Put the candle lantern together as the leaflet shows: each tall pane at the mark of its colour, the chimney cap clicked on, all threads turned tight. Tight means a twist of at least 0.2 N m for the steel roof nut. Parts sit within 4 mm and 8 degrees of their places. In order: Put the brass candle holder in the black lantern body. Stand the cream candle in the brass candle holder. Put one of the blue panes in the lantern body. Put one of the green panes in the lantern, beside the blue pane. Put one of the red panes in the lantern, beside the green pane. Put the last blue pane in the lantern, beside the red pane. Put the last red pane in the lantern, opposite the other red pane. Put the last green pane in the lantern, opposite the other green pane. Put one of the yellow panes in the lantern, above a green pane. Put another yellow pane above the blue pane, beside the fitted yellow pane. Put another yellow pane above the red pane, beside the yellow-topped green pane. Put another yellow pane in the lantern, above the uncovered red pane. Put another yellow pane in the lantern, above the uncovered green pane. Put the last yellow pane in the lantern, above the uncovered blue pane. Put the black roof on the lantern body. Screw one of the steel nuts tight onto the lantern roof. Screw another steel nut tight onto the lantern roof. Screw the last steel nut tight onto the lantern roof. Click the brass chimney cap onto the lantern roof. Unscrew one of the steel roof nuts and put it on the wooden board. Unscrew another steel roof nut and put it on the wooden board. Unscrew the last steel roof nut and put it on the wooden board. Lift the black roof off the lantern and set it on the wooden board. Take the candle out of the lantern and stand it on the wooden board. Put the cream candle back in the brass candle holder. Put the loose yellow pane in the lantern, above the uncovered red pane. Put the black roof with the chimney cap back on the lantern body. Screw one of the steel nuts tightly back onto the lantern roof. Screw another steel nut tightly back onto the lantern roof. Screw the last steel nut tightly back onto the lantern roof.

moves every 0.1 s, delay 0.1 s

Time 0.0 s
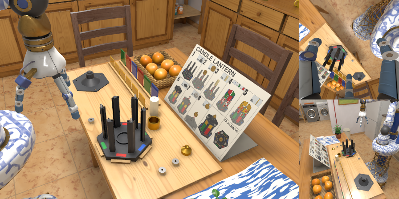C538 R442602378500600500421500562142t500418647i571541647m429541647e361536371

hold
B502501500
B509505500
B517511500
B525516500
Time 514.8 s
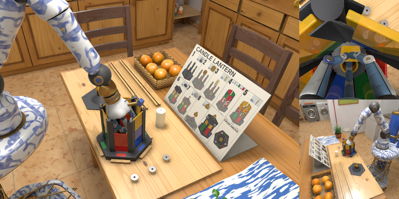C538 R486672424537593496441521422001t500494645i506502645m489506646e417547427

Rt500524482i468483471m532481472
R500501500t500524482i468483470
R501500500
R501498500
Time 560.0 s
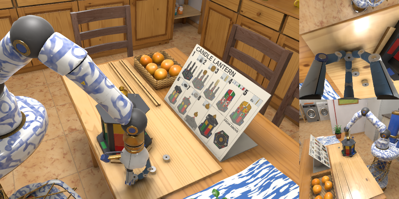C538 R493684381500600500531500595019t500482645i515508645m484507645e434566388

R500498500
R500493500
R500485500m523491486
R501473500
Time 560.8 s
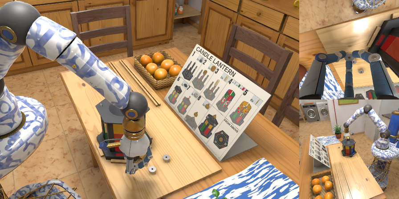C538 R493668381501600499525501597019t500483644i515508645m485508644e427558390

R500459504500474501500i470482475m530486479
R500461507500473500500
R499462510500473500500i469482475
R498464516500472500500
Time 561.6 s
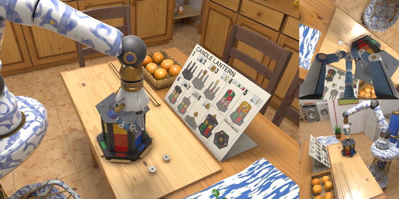C538 R491634392501600500447501585018t500483644i515508644m485508644e413546394

R495481533500474500500
R496498530500480500500
R496514526501487500500
R498519515501493500500e505503497
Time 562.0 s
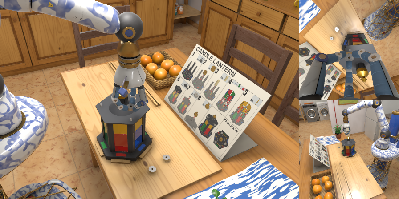C538 R488627406501600499419502559018t500483644i515508644m485508644e410544398

R499516505i469482474m530488480
R500509500
hold
hold
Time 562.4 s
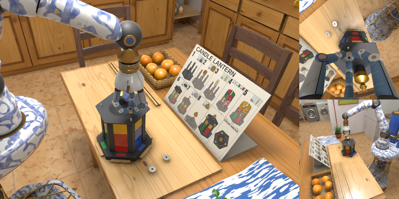C538 R488634410501600500416501554018t500483644i515508644m486508644e412545397

hold
hold
R500501499
R500503498
R500504497
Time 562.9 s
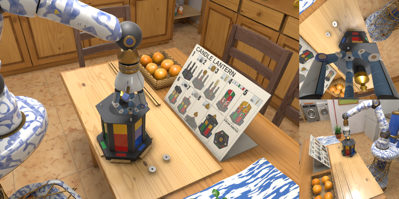C538 R488634409501600500416501554018t500483644i515508644m486509644e412545397

R501504497i468483473m529488480
R501504497
R501504497
R500504497
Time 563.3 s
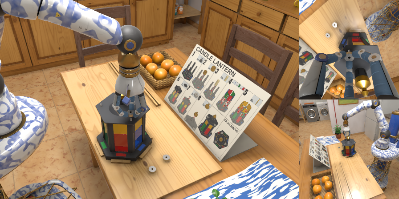C538 R488636408501600500416501554018t500483644i515508644m486509644e412545397

R500505498
R500505500
R500505500
R500505500
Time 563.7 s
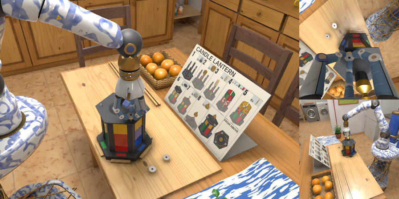C538 R488639407501600500416501554018t500483644i515508644m486509644e413546396

R500505500t501521488m529489481
hold
Rt501521488i467482472
Rt501521488i468482473
hold
R500500500501507501500
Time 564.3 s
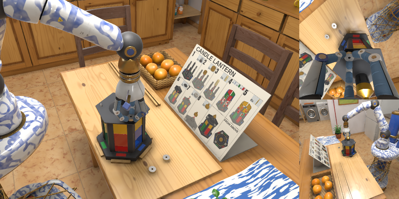C538 R488640407501600500416501554018t500483644i515508644m485509644e414546396

R500500500502528502500
R500499499504546504500
R501499499504553505500t501521488i466485472m528485481
R502499499504554506500t501520488i466489473m526482480
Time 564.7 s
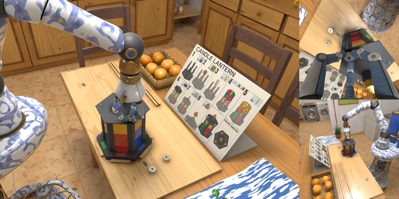C538 R488640407499600504443496582018t500484644i516503643m488513644e415546397

R502499500503554507500t501519489i466495476m523476481
R501499501502554508500t501518489i465500477m519473481
R501498501500553507500t501518490i464501477m517471482
R502498501498553507500t501518490i464502477m517470481e502500506
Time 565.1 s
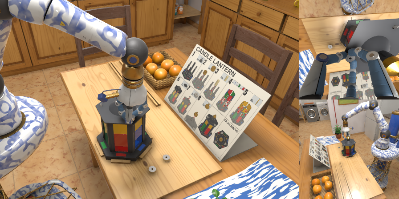C538 R488640407494599511523490597017t500486643i516497641m493518644e417547399

R503499501497554507500t501518490i463503477m517469481
R503500499496554507500t502518489i464506478
R502500499496554506500t502519489i464507479m516471482
R502501498496554506500t502519489i465508480m516471482
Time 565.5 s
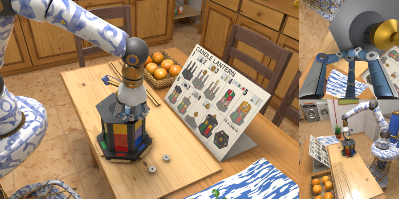C538 R488640407494599512587499549017t500484644i515497641m490514644e418547403

R502501497496554507500t502519489i465509480m516471482
R502501496496554507500t502519489m519472481
R500503494496554507500t500521487i475490482m532482476
R498505495497554507500t500516490m534495479e502502505
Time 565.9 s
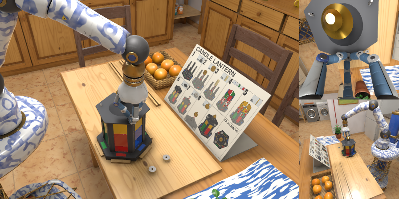C538 R489639408495599512595509469015t500488642i505513641m480497643e418546408

R502504497496554506500t500513493i502487500m521503490e502501505
R502504496496554507500t500509495i504492502m518505493
R502504495496549506500t500488506i524505514m495518509
R502505494497528504500t500492506i520509513m492514509
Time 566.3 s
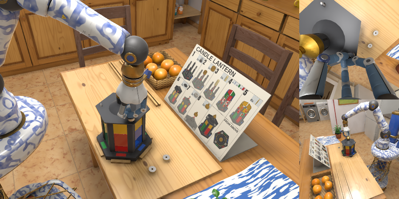C538 R488639408494599513540514410005t500490641i493503634m490491638e418546411

R501505495498508501500i518507510
Rt500497503i514506508m491510507
Rt500497501i515507508m490512507
R501501500500500500500t500498500i517507508m489513507
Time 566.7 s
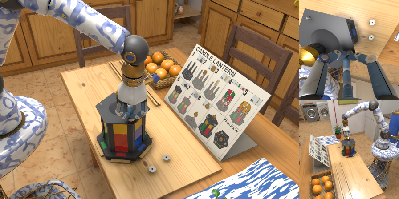C538 R488638407495599512516513402006t500484645i505504641m489498642e418546412

Rt500499499i519509508m488515507
Rt500501500i518509507m490516506
Rt500500501i517508506m492516505
Ri517509506m496511503
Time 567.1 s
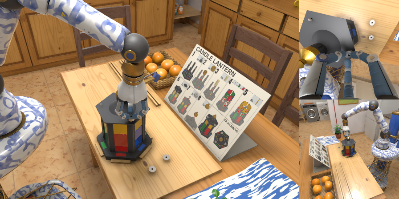C538 R489637407495599512515513402016t500483645i512506644m484507646e418546412

Rt500496501i521512507m501499499
R501503500t500495501i523514507m501495498
R501502500i525515506m501495497
R501500500i503503500
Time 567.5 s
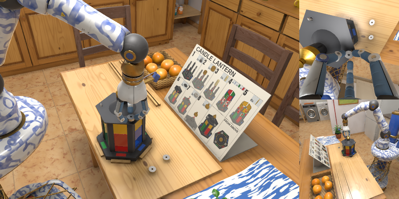C538 R489638407495599512515513402032t500480647i524512649m480514648e418546412

Rt500499500i490495497m500499499
Ri486493497
hold
hold
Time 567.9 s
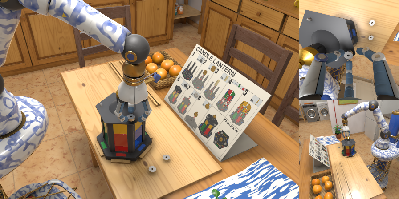C538 R489638407495599512516513402033t500478647i524514648m481512646e418546412

R499498500i498499499
R500491500
R500484500
R500488500
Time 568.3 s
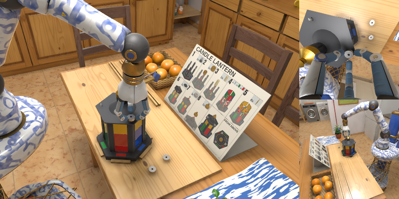C538 R489636407495599512516513402029t500478647i520511647m480512646e417546412

R500496500
hold
hold
hold
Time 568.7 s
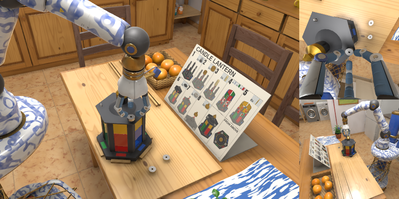C538 R489633407495599512516513402029t500478647i519511647m480512646e417545412

R499508501
R498516503
R499515502
R500510501t500504500i497499500m502499500
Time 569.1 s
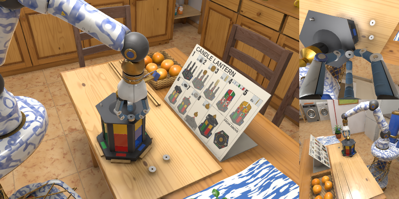C538 R488637408495599512516513402029t500478647i519511647m480512646e417546412

R499507500t500505500i496498500m504497500
R500504500
Rt500503499i496498499m503498499
R500501500500503501500t500507497i491495496m508496496
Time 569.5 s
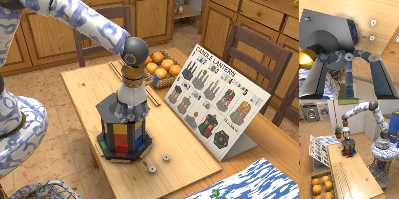C538 R488640408495599512516513402023t500481647i517510647m483510647e418546412

R500501500499519503500t500509496i490494495m510495495
R500500500498537504500t500507496i492495495m508496496
R500500500497544505500i491495496
R500500500497545506500t500508496i490495495m508495496
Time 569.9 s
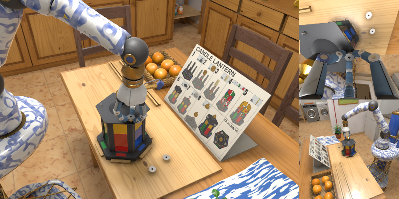C538 R488640408495599513478511403021t500482646i516509646m484510646e419547414

R500500499497546506500t500511495i486493493m512492493
R500500499497546506500t500515493i481490489m517489490
R500500500497545506500i481489489m518489489
R500499499497545506500t500511495i485492492m514492492e501500505
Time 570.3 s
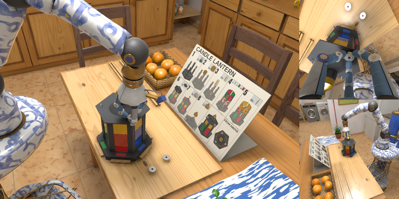C538 R489640408495599513420503440019t500483646i515509646m484508646e420547418

R499499499497546506500t500503499i495497498m505498498
R499500499497543505500t500499500i501500500m500501500
R499500500498526504500t500498500i501501500m499501500
R499499500500508502500t500498500i502501500m498501500
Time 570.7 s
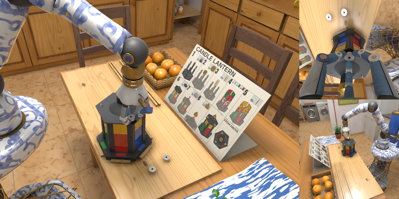C538 R489640408495599512400495500022t500481646i517509646m483509646e420547421

R500497500t500498500i502502500m498501500
R500494500500496500500
R500493501500477499500i501501500
R500494501501457498500t500499500
